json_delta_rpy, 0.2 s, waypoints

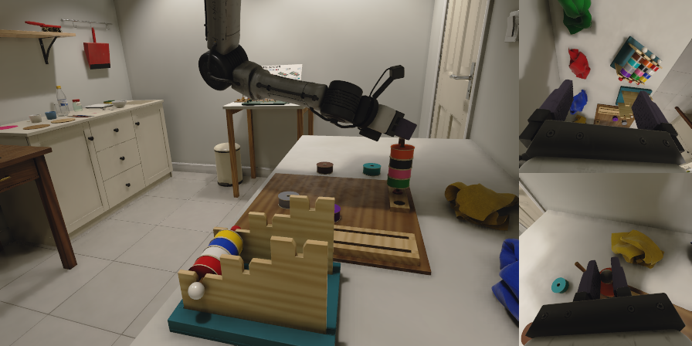R -127 84 178, -45 78 -43, 87 50 0, 20. L 606 135 402, 0 0 -100, 0 -100 0, 94. Base. Camera 654 6 356, -88 -31 -35, -32 95 -6

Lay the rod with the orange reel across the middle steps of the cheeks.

{"right": {"position": {"x": 1.4, "y": 0.0, "z": 18.0}, "rotation": {"roll": -0.1, "pitch": 0.0, "yaw": 0.0}, "grip": 0.00}, "left": {"position": {"x": 0.3, "y": -0.2, "z": -0.4}}, "base": {"forward": -0.3, "left": -0.7, "turn_left": 0.0}}
